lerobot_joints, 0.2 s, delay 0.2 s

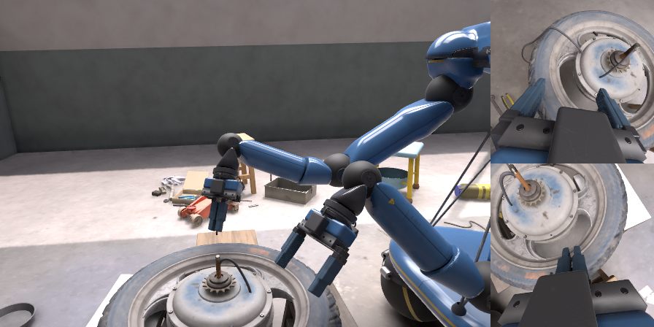R joints 2 49 62 32 -96 -61, 739 -118 393, 23 52 -82, 92 -40 0, 8. L joints -23 17 118 -32 -101 32, 581 124 404, 63 29 -72, 42 -91 0, 94. Torso joints 37. Camera 721 665 785, -8 -96 -28, -100 9 -3
{"right_j1.pos": 1.8, "right_j2.pos": 49.4, "right_j3.pos": 62.4, "right_j4.pos": 32.2, "right_j5.pos": -96.2, "right_j6.pos": -60.5, "right_grip.pos": 8, "left_j1.pos": -23.4, "left_j2.pos": 17.1, "left_j3.pos": 118.2, "left_j4.pos": -31.6, "left_j5.pos": -100.6, "left_j6.pos": 32.3, "left_grip.pos": 100, "t1.pos": 36.6}

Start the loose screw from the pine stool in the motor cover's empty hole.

{"right_j1.pos": -3.5, "right_j2.pos": 51.5, "right_j3.pos": 57.1, "right_j4.pos": 34.1, "right_j5.pos": -97.3, "right_j6.pos": -68.4, "right_grip.pos": 0, "left_j1.pos": -23.4, "left_j2.pos": 17.1, "left_j3.pos": 118.2, "left_j4.pos": -31.6, "left_j5.pos": -100.5, "left_j6.pos": 32.3, "left_grip.pos": 100, "t1.pos": 36.6}
